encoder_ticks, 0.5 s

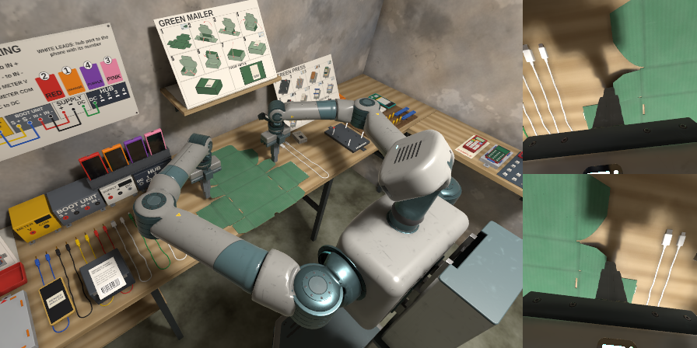R joints 89 29 -92 82 -92 88 -127, 693 -178 32, 0 -2 -100, 0 -100 2, 0. L joints 92 29 -99 82 92 -84 54, 692 178 31, 0 2 -100, 1 -100 -2, 0. Torso joints 606. Base. Camera -53 494 951, 55 -44 -71, -61 -79 2
3058,2382,999,2985,1003,3048,602,0,3100,2378,924,2985,3098,1095,2658,0,606,0,0,2048

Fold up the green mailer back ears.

3075,2370,1007,2979,1027,3059,605,0,3130,2369,912,2987,3130,1101,2662,0,600,0,0,2048
